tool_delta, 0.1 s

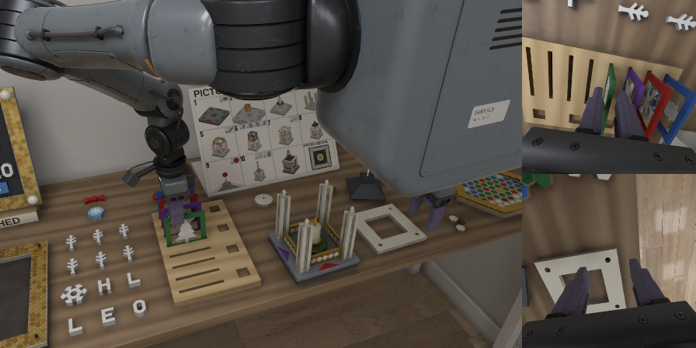R 407 683 847, 0 100 0, 38 0 -92, 56. L -182 645 794, 0 100 1, -35 -1 94, 20. Base. Camera 749, 1 55 83, 100 -2 0

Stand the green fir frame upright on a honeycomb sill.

R500500500500500500501 L500500502500500500480 B500500500
